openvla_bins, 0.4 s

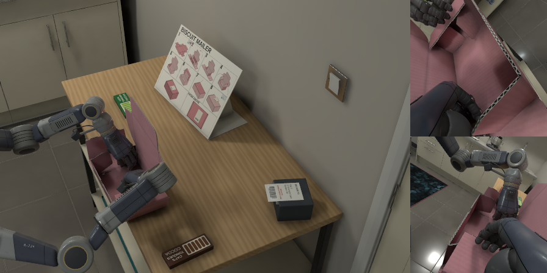R -231 193 1574, -22 74 64, -47 -65 59, 56, tips 15 11 124, 21 83 125, 3 82 127, -13 83 122, -28 85 109. L -299 98 1816, 9 58 81, -63 -60 50, 10, tips 13 -30 126, 20 -42 114, 4 -69 123, -12 -73 122, -28 -74 109. Base. Camera 2092, 0 -76 -65

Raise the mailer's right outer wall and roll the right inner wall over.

127 126 127 130 127 128 148 128 128 128 128 128 128 129 129 127 128 128 128 128 128 128 128 128 128 128 128 128 0 128 128 128 128 128 128 128 128 128 128 128 128 128 128 128 128 128 128
